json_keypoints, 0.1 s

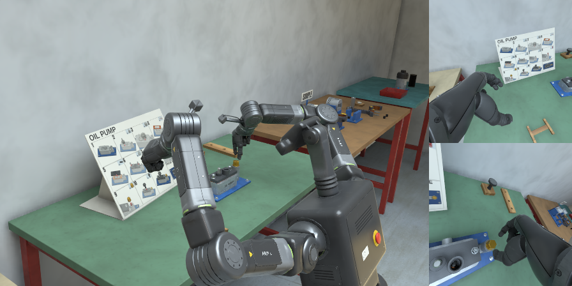R 574 -210 118, 0 0 -100, 72 -69 -1, 20, tips 12 23 124, 16 71 125, 6 45 68, -10 41 60, -22 40 54. L 457 332 260, 8 -50 -86, -99 -17 1, 70, tips 15 -4 125, 24 -89 126, 6 -89 126, -10 -40 66, -22 -39 60. Base. Camera -258 1145 714, 54 -77 -33, -81 -58 5
{"right": {"points": [574.1, -210.6, 238.2, 559.2, -196.3, 118.3, 588.0, -224.1, 118.0], "thumb": [12.2, 22.7, 123.9], "index": [15.7, 71.0, 125.0], "middle": [6.4, 44.5, 68.1], "ring": [-9.8, 41.1, 59.8], "little": [-21.6, 39.8, 53.7]}, "left": {"points": [447.4, 391.0, 363.6, 412.7, 323.9, 260.0, 501.4, 339.2, 259.5], "thumb": [14.7, -4.3, 124.7], "index": [23.9, -89.3, 125.5], "middle": [6.3, -89.4, 125.6], "ring": [-10.2, -40.4, 66.3], "little": [-21.6, -38.6, 59.6]}, "base": [0.0, 0.0, 0.000]}

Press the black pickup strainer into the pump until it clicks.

{"right": {"points": [574.0, -210.5, 247.5, 559.4, -196.6, 127.6, 587.4, -223.5, 127.4], "thumb": [13.8, 22.9, 124.3], "index": [15.3, 69.6, 125.7], "middle": [6.4, 43.9, 73.6], "ring": [-9.8, 40.6, 64.4], "little": [-20.8, 38.8, 56.5]}, "left": {"points": [447.7, 390.9, 363.4, 412.9, 323.8, 259.8, 501.8, 339.1, 259.3], "thumb": [14.9, -3.6, 124.6], "index": [23.9, -89.1, 125.5], "middle": [6.2, -89.3, 125.6], "ring": [-10.3, -40.6, 66.0], "little": [-21.1, -39.1, 59.3]}}
